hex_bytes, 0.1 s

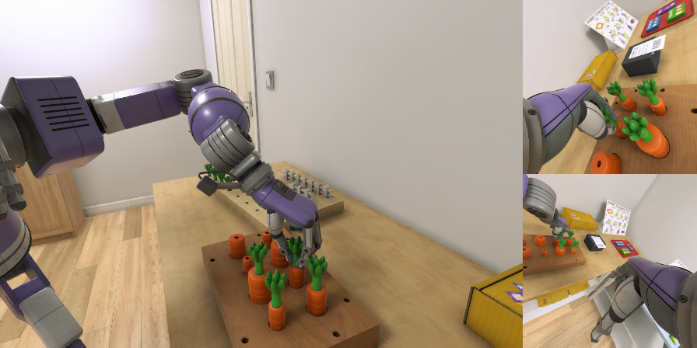R -318 108 297, 0 100 0, 84 0 -55, 96, tips 15 -12 123, 21 106 124, 4 106 125, -13 107 122. L 44 292 405, 8 100 2, -92 6 39, 0, tips 14 -38 124, 24 -55 125, 5 -50 123, -11 -43 55. Base. Camera 391, -2 32 95, 100 5 0

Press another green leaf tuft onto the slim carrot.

8008008008008008000008008008008008008008008008008008008007FA7FB7A6800800800FFF800800800800800800800800800800800800800800800
